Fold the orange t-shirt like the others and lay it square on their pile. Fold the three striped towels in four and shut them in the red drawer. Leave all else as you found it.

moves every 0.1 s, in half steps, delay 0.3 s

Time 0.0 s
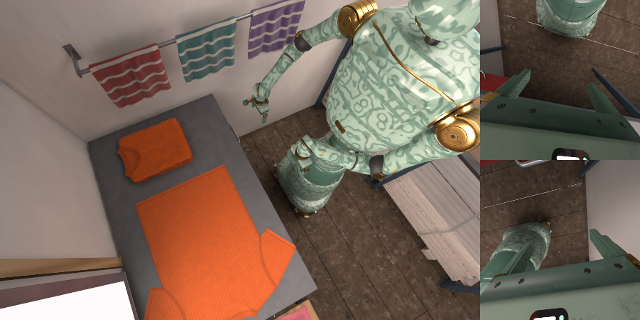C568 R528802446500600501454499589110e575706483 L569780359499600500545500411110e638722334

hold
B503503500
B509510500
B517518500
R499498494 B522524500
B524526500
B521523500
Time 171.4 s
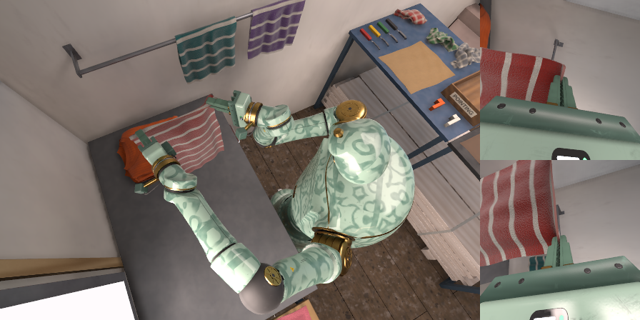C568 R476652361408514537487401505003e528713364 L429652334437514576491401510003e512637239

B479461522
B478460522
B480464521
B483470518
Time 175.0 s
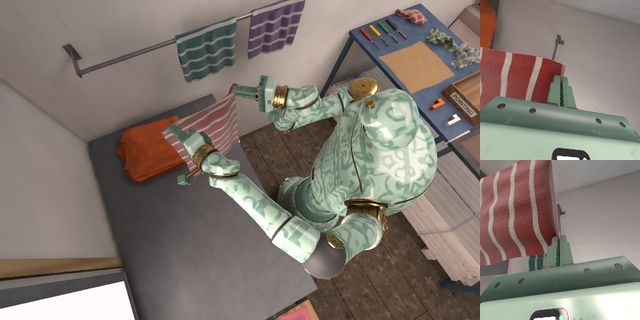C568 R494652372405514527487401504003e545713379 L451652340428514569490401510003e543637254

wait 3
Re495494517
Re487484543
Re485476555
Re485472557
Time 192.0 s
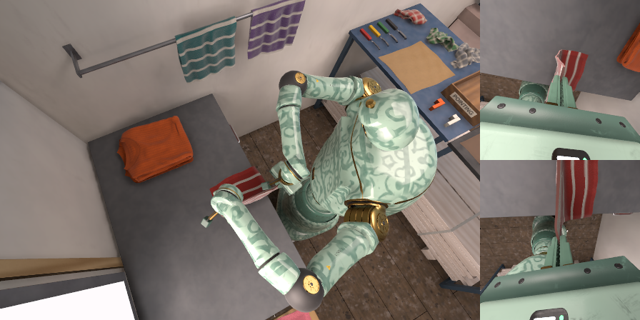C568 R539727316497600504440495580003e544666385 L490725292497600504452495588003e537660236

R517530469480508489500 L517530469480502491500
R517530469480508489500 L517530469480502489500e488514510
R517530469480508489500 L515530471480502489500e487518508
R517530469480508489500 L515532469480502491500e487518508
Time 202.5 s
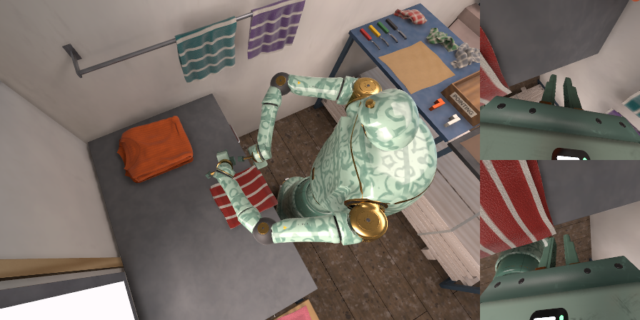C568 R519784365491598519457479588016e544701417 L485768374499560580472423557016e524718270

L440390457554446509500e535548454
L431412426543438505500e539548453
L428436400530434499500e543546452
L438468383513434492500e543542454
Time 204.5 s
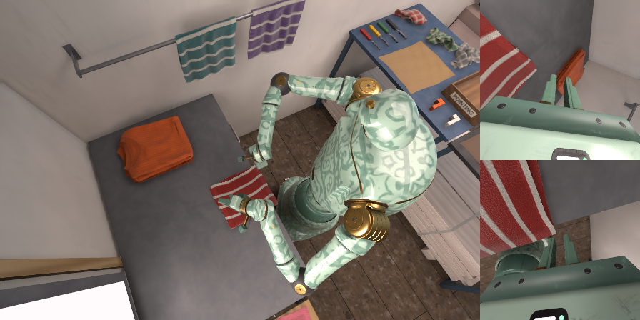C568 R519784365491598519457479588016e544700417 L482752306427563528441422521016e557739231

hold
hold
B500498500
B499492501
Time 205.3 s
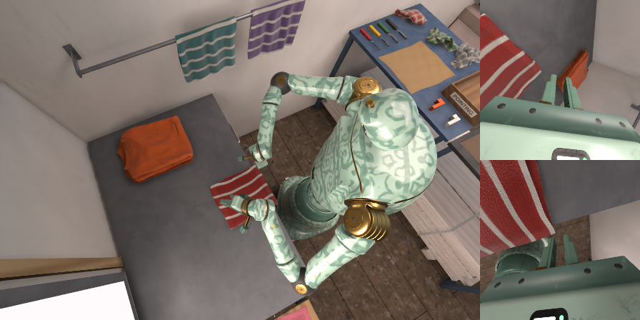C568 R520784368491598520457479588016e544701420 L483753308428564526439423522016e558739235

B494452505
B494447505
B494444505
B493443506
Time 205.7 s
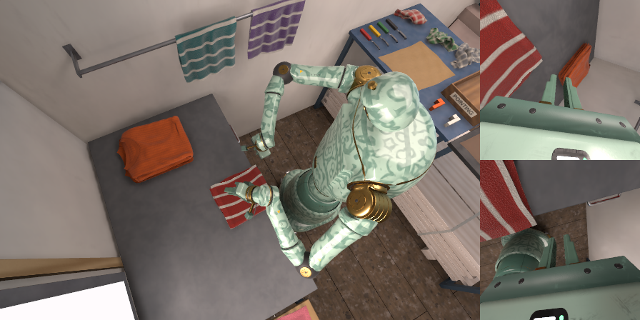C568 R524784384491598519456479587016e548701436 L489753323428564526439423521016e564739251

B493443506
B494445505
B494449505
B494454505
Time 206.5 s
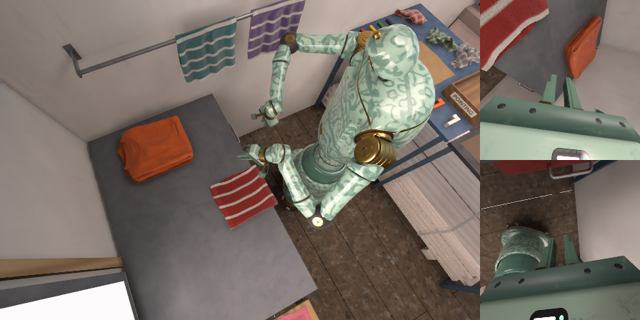C568 R535784424490598519453479586016e558701477 L502753363427564523439423520016e579739292

hold
hold
hold
hold
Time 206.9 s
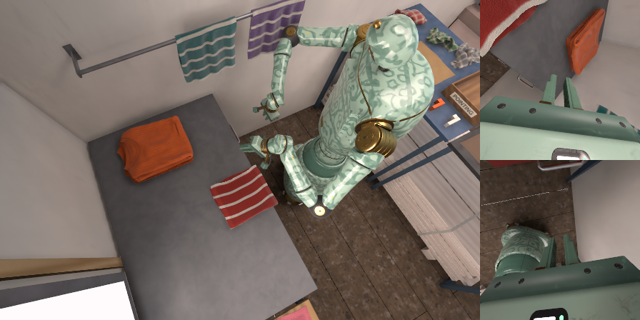C568 R537784431490598519453479586016e559701483 L503753369427564523439423519016e581739298

hold
hold
hold
hold
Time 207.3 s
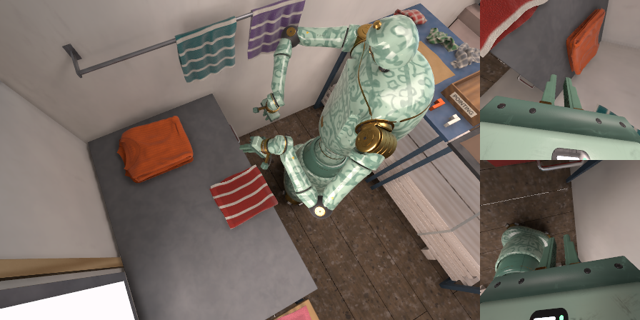C568 R537784430490598519453479586016e559701483 L503753369427564523439423519016e581739298

hold
R500502500 L502500500
R502510500e498510500 L500510500e498506496
R502524500e494522501 L500526500e493518495
R500540500e490536501 L500540500e491530493
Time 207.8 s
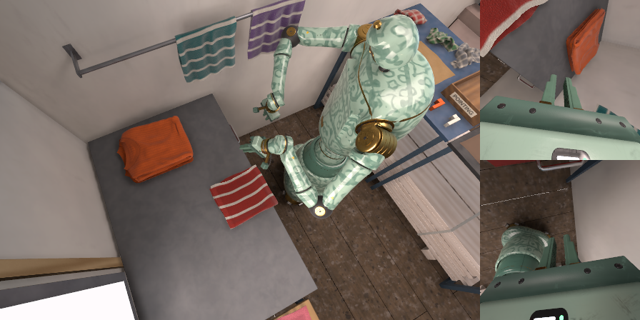C568 R537784430490598519453479586016e559701483 L503753369427564523439423519016e581739298

R500550500500500498500e488546499 L498550500e493538493
R502552500e488548501 L500552500500500500500e493540495
R502546500e488542501 L502544500e493540495
R500538500e486538502 L500538500e491538495
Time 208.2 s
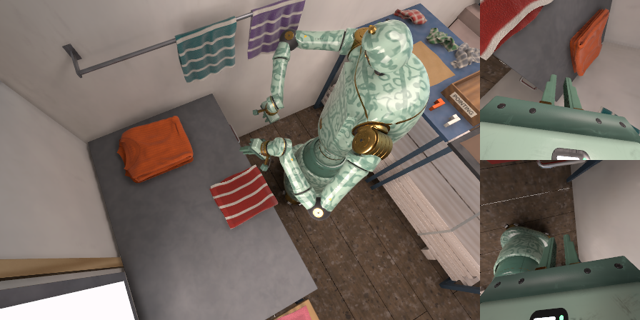C568 R537794430491598519453479586016e557708483 L503763369427565523438424519016e580745297

R500540500e486540502 L500540500e491540495
R500544500e486542502 L500544502e491542495
R500542500e486540502 L500542502e491542495
R500540500e484536502 L502540500e491540495
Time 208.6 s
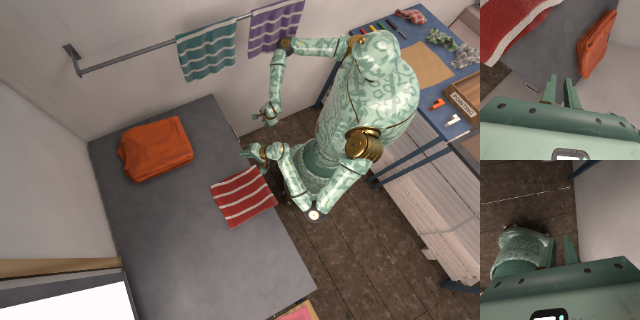C568 R537802430491598519453479586016e554717484 L503772369427565523438424519016e579754296

R502538500e484534500 L502536498e491540495
R502532500e482530500 L502530500e489538495
R500520500500500502500e484520502 L500518500e485532496
Re490506499 Le492516497
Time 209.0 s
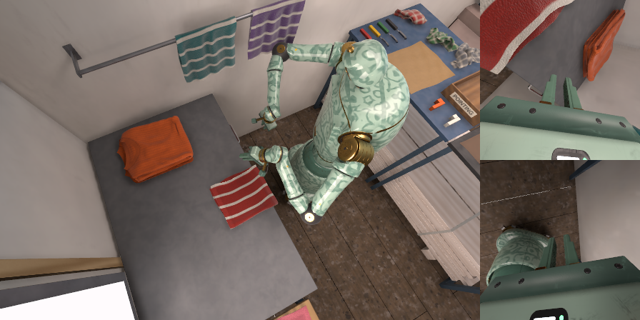C568 R537812430491598519453479586016e551726484 L503781369427565523438424519016e577763294

hold
hold
hold
hold
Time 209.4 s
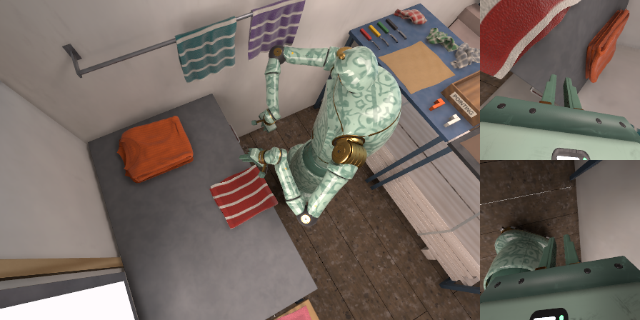C568 R536814430490598519453479586016e549727484 L503783369427564523438424519016e575767294

R495500507505486505503
R487500512510474513505
R483502510510468515500
R483502510510468515503
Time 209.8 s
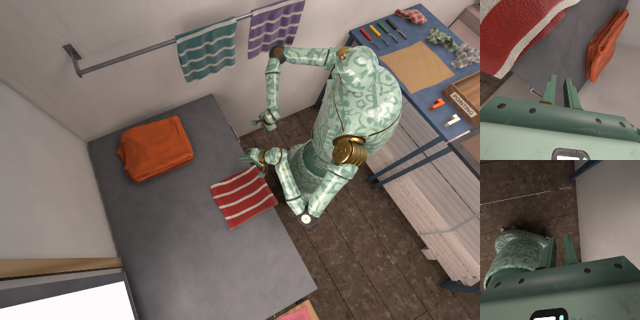C568 R536814431488597520450477584019e549728484 L503783369427565523438424519016e575767294

R483504510512468515500
R481504510512468515503
R481506508510468513500
R481506508510468515503
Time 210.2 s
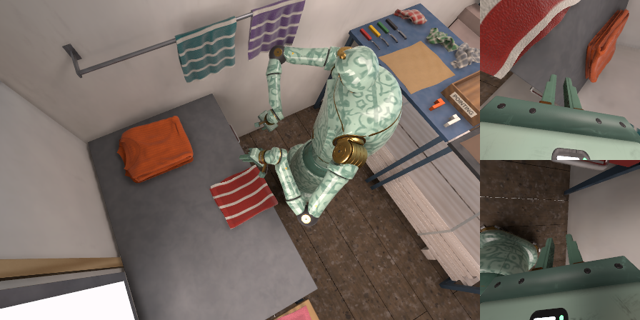C568 R532815433472593523435464567024e549728483 L503783369427565523438424519016e575767294

R481506508510468515500
R479504509510468515500
R477506509510468515500
R479506507510468515505
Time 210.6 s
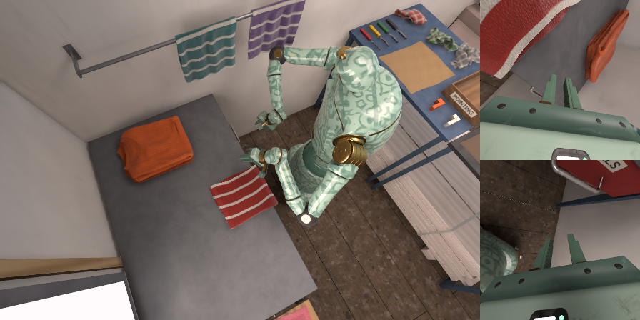C568 R528816435457588521426453547030e549729484 L503783369427565523438424519016e575767294

R478506505510468515500e506520517
R478508505508468515503e513530529
R476508505504468518500e519538540
R476506505500470520500e523538544
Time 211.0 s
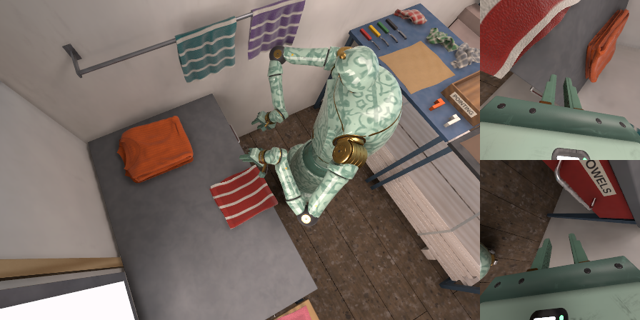C568 R523817436444581516423442525035e550731487 L503783369427565523438424519016e575767294

R476508503497470523500e525536543
R474510501495470523505e527532541
R474512501496470521500e527532539
R472512499496470521500e529530537
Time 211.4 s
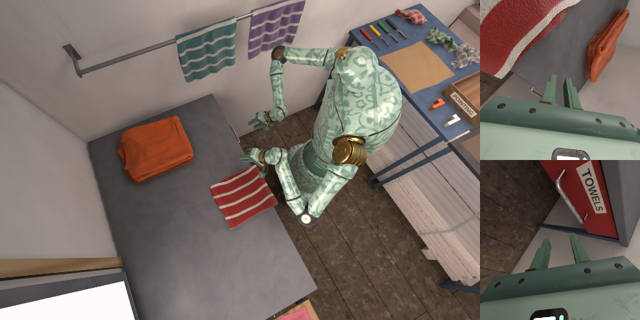C568 R518819437431572502428431506038e554739495 L503783369427565523438424519016e575767294

R472512499497470523500e528526533
R472512499495470523505e525524527
R472514499494470521500e525526525
R472516499496470521500e527528521
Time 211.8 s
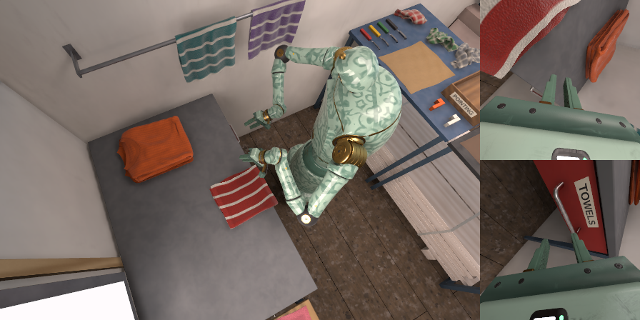C568 R511822437422560485440420493043e560745503 L503783369427565523438424519016e575767294

R472516499496470521500e522524514
R474514499496472521500e519524508
R484510500497482512500e513516505
R496504500498492504503e504506504
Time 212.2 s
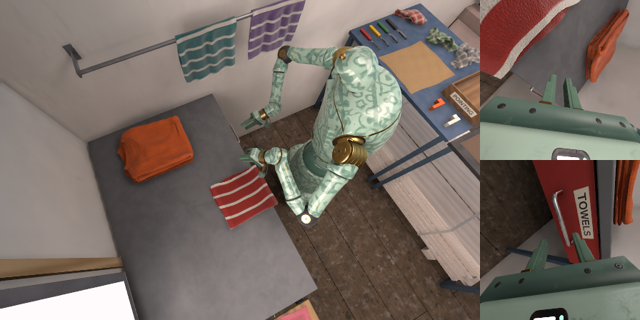C568 R505826437419547465456412483048e565751507 L503783369427565523438424519016e575767294

hold
L502498500
hold
hold
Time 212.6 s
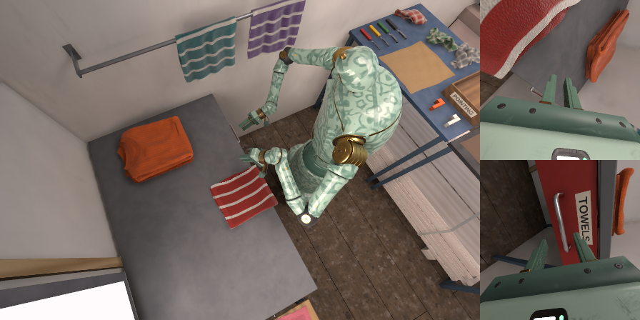C568 R503827437420542458463409480051e567753507 L503783369427565523438424519016e575767294

hold
hold
hold
hold
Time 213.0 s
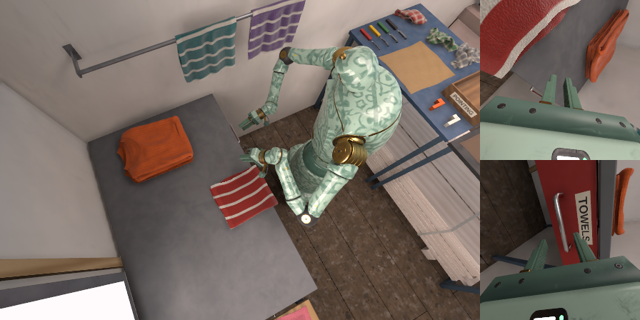C568 R503827437420542458463409481051e567753507 L503783369427565523438424519016e575767294

hold
hold
hold
hold
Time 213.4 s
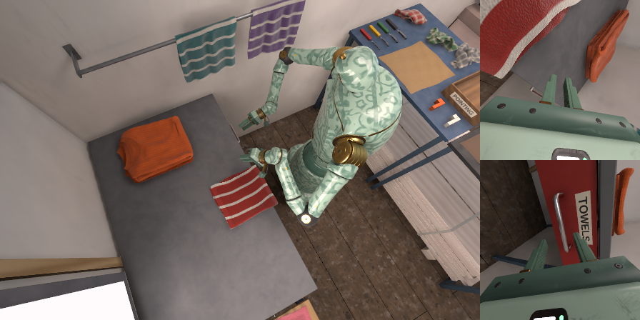C568 R503827437420542458463409481051e567753507 L503783369427565523438424519016e575767294

hold
hold
hold
hold
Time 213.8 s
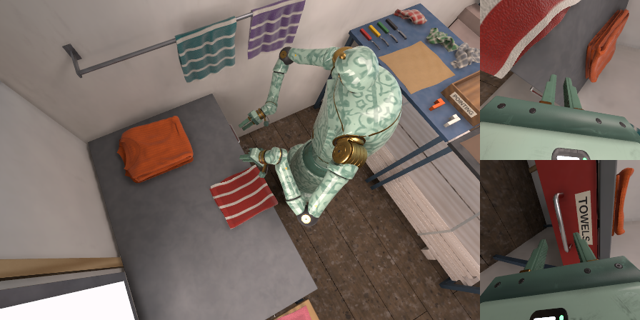C568 R503827437420542458463409481051e567753507 L503783369427565523438424519016e575767294

hold
hold
hold
Re515514508
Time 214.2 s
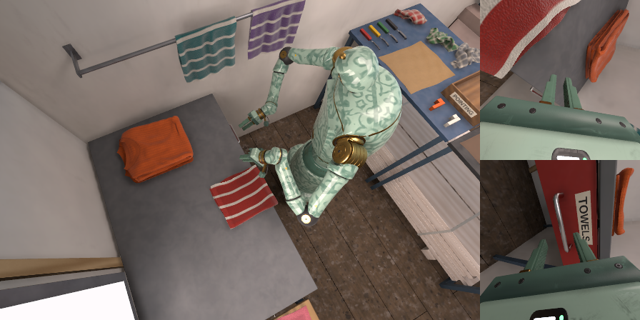C568 R503827437420542458463409481051e567753507 L503783369427565523438424519016e575767294

Re536534518
R500498500e549546520
Re552550518
Re552548512
Re549546506
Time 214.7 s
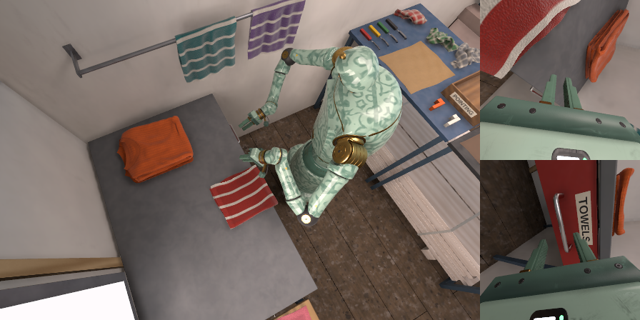C568 R503827437420542458463409480051e573759510 L503783369427565523438424519016e575767294

Re548544500
Re548544496
Re545542491
Re545540487
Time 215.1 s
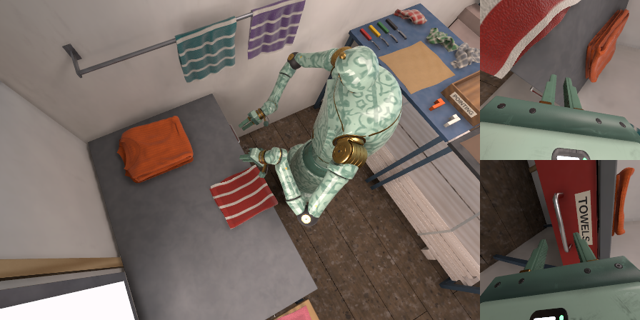C568 R503827437420542458463409480051e583768512 L503783369427565523438424519016e575767294

Re543538485
R500498500e536534484
Re521520489
hold
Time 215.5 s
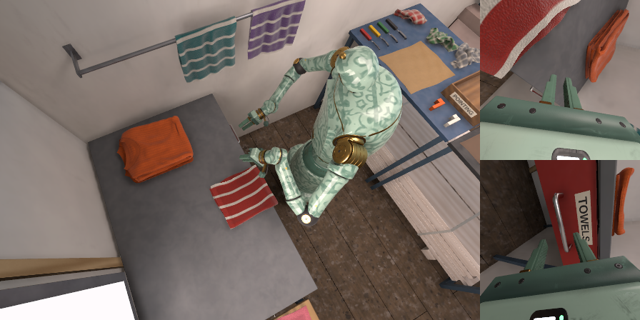C568 R503827437420542458463409480051e593777509 L503783369427565523438424519016e575767294

hold
hold
R489504493500502500497
R476510485500502500494
R470512481
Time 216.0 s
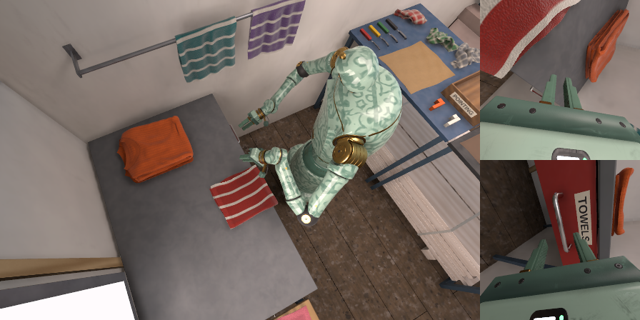C568 R503827437420542458463409480051e595779508 L503783369427565523438424519016e575767294

R470512481
R470510483
R472510483500500500495
R470510483
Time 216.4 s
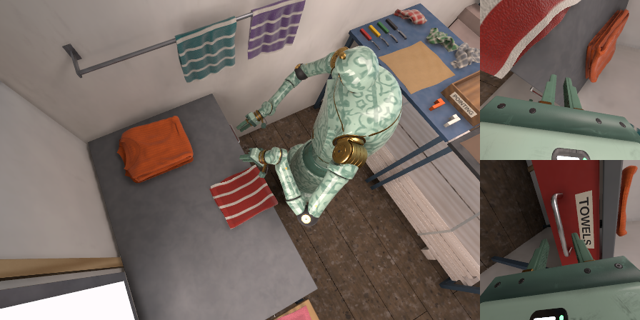C568 R498829434419542459463409481045e591781502 L503783369427565523438424519016e575767294

R472510483
R485506490
R496502496
hold
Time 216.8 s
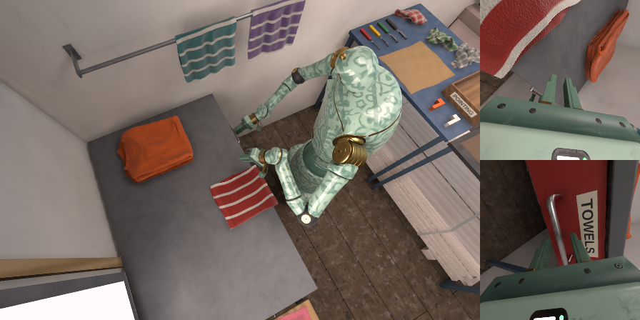C568 R491832431419542458463409481040e586781495 L503783369427565523438424519016e575767294

hold
R500498502500500500460
hold
hold
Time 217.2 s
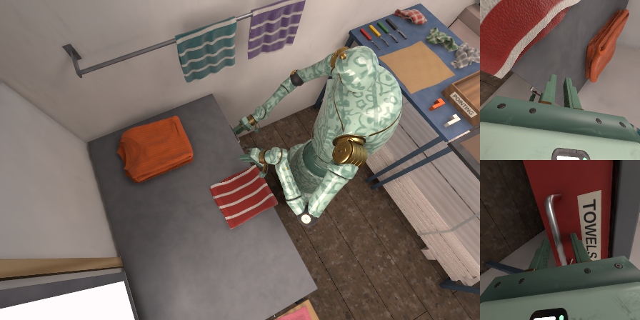C568 R490832430419542458463409481040e586782494 L503783369427565523438424519016e575767294

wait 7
R504496502
R511496505
R519496510
R530496513
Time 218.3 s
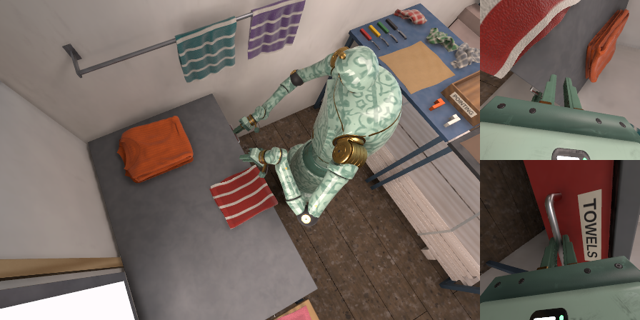C568 R490833430419542458462409481012e586781495 L503783369427565523438424519016e575767294

R538496518
R545496521
R549496522
R551496524
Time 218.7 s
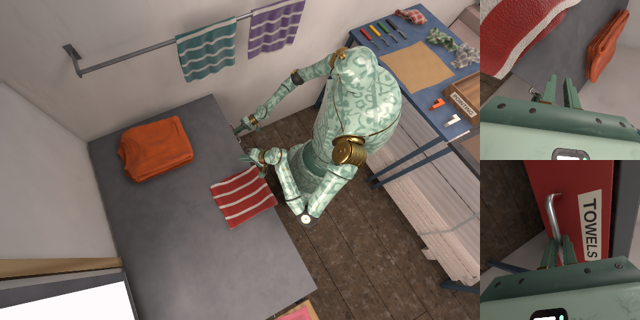C568 R493833432419542459462409481012e590782498 L503783369427565523438424519016e575767294

R553496526
R553496526
R553496526
R553496526
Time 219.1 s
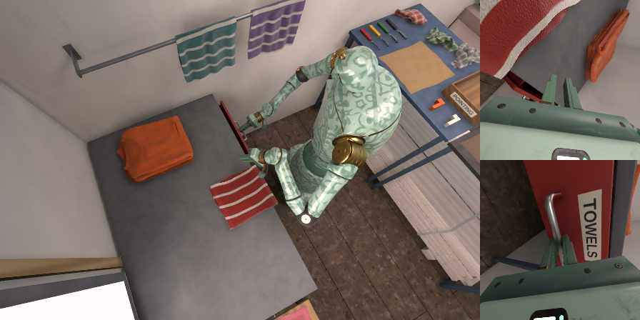C568 R504833437419542459462409481012e599783505 L503783369427565523438424519016e575767294

R553496526
R553496526
R553496526
R553496526
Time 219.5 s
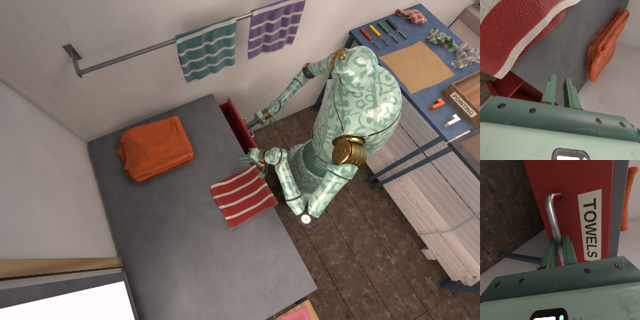C568 R515832442419542459463409481012e610782511 L503783369427565523438424519016e575767294

R553496526
R554496528500500500500
R543496521
R522496512
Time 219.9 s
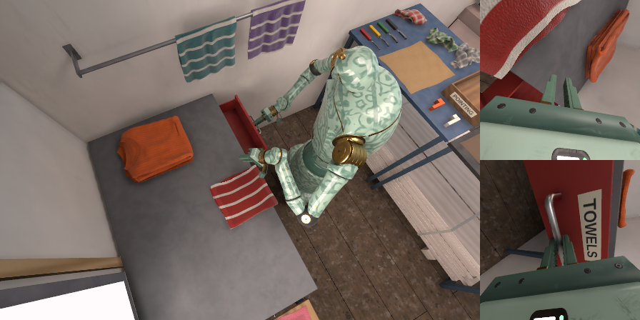C568 R526832447419542459463409481012e621781515 L503783369427565523438424519016e575767294

hold
hold
hold
R504496504
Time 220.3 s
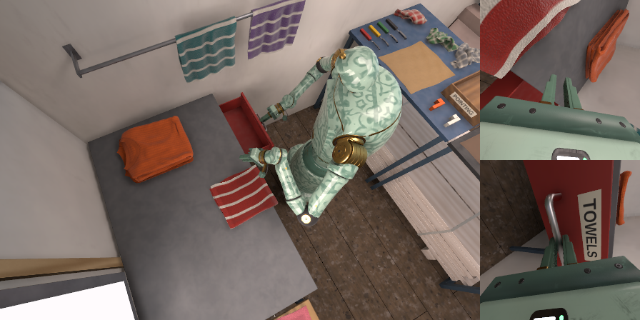C568 R533832451419542458463409481012e626779517 L503783369427565523438424519016e575767294

R509496505
R511496507
R513496507
R513496509
R513496509
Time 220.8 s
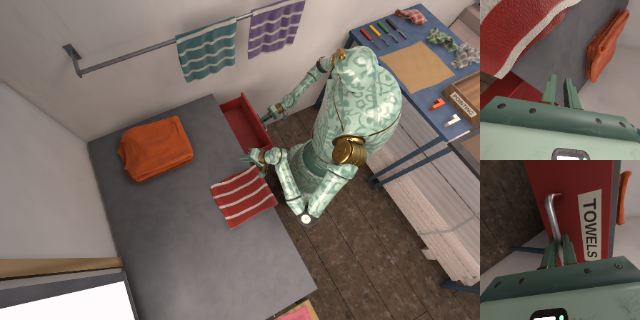C568 R533832451419542458463409481012e627779517 L503783369427565523438424519016e575767294

R513496509
R513498509
R513498509
R513498509
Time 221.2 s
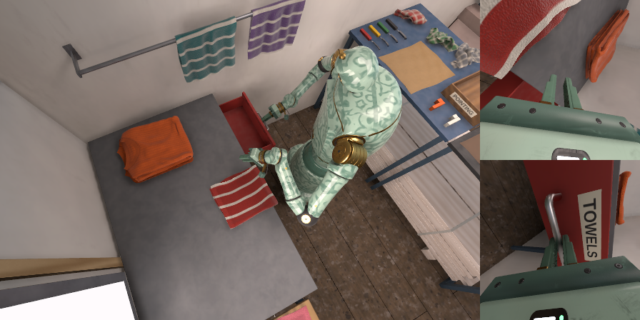C568 R536832452419542458463409481012e630779517 L503783369427565523438424519016e575767294

R513498509
R513498509
R513498509
R515498508
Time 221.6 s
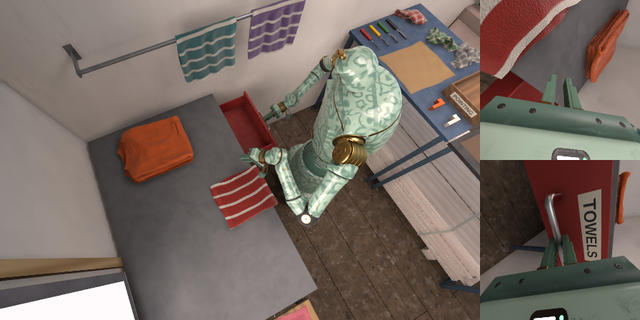C568 R538832453419542458463409481012e632778518 L503783369427565523438424519016e575767294

R515498508
R513498509
R513498509
R513498509
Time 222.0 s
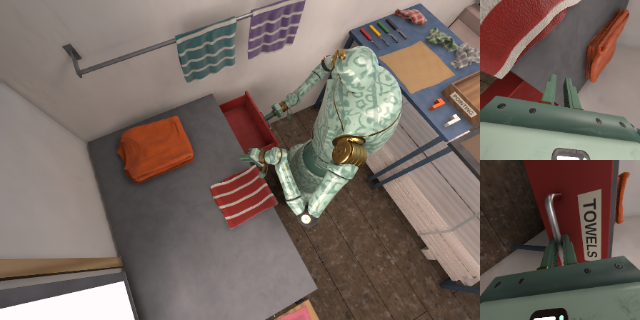C568 R540832454419542458463409481012e635777518 L503783369427565523438424519016e575767294

R513498509
R513498509
R513498509
R513498509
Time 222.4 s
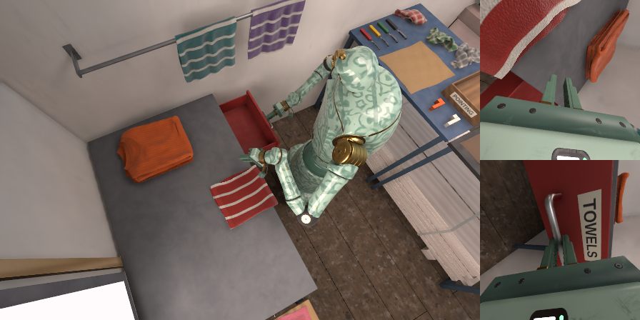C568 R542832455419542458463409481012e638777518 L503783369427565523438424519016e575767294

R513498509
R513498509
R513498509
R513498509
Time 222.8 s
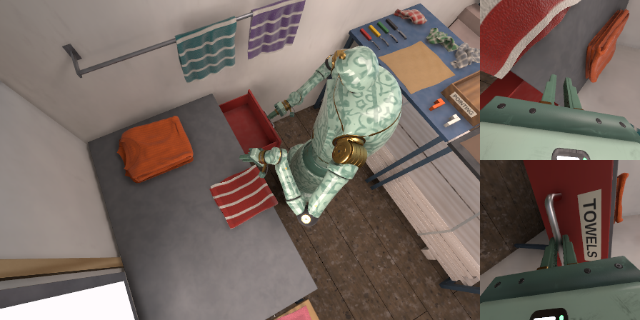C568 R545832456419542458463409481012e640776518 L503783369427565523438424519016e575767294

R513498509
R513498509
R513498509
R513498509
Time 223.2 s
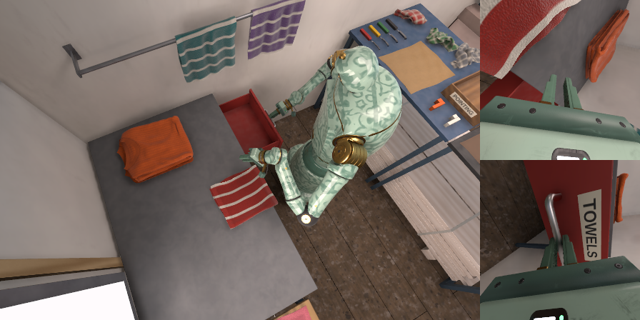C568 R547832457420542458463409481012e643775518 L503783369427565523438424519016e575767294

R513498509
R513498509
R513498509
R513498509
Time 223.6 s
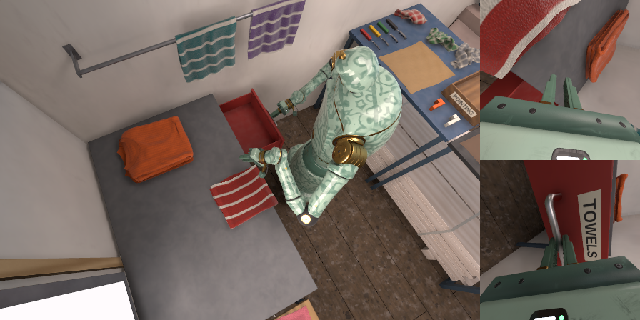C568 R549832458420542458463409481012e646775517 L503783369427565523438424519016e575767294

R513498509
R513498509
R513498509
R513498509
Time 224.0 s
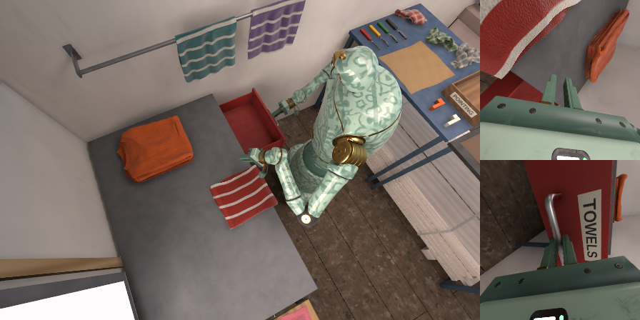C568 R551832459420542458463409481012e649774517 L503783369427565523438424519016e575767294

R513498509
R513498509
R513498509
R513498509
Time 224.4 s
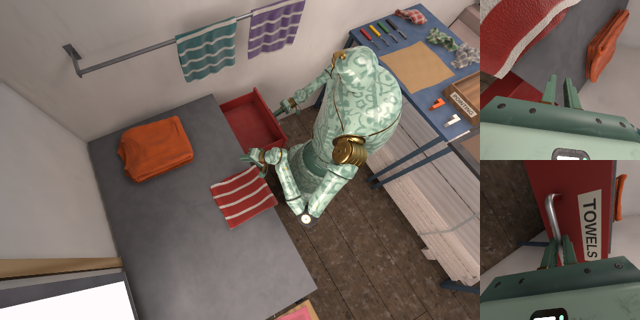C568 R554832461420542458463409481012e653774515 L503783369427565523438424519016e575767294

R513498509
R513498509
R513498509
R513498509
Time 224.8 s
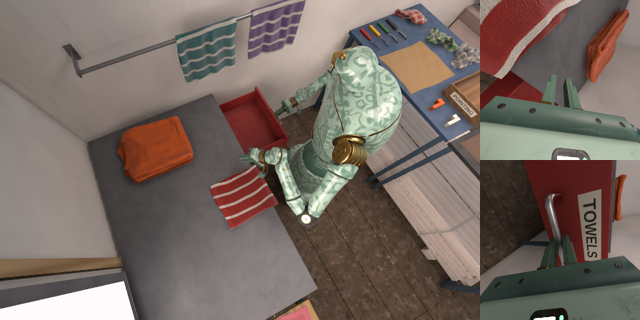C568 R556832462420542457463409481012e656773514 L503783369427565523438424519016e575767294

R513498509
R513498509
R511498509
R511498509
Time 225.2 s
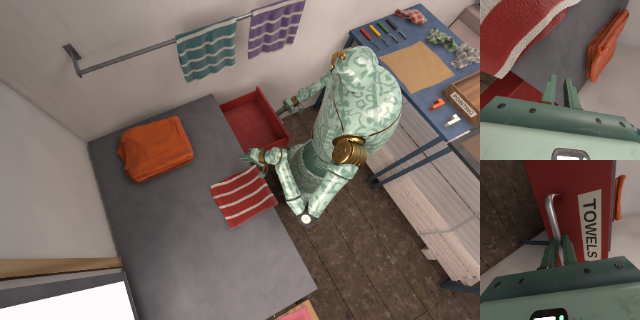C568 R558832463420542457463409480012e660773512 L503783369427565523438424519016e575767294

R513498509
R513498511
R513498509
R509498507500504500500
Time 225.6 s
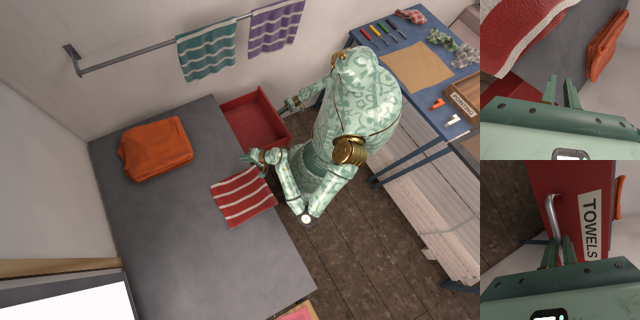C568 R560832464420542457463409480012e663772509 L503783369427565523438424519016e575767294

R505498505
hold
hold
R502500500500500500500
